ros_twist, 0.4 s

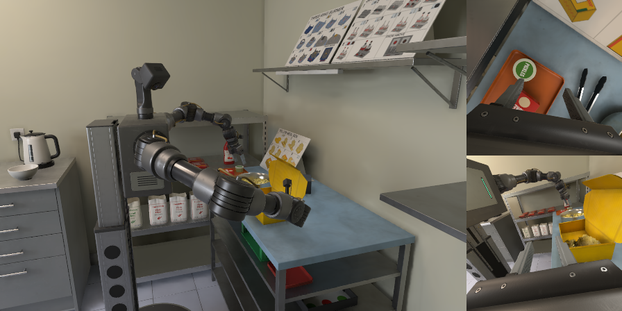R 475 -243 1023, -19 98 -10, 98 19 1, 44. L 594 577 943, 35 12 -93, 37 -93 2, 78. Base. Camera 99 -1309 1479, 23 94 -25, 97 -24 -1

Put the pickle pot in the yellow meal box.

right_twist: {linear: {x: 0.000, y: 0.000, z: 0.000}, angular: {x: 0.00, y: 0.00, z: 0.00}}
right_gripper: {position: 0.044}
left_twist: {linear: {x: 0.015, y: 0.101, z: 0.018}, angular: {x: 0.10, y: -0.18, z: 0.06}}
left_gripper: {position: 0.078}
cmd_vel: {linear: {x: 0.000, y: 0.000}, angular: {z: 0.000}}
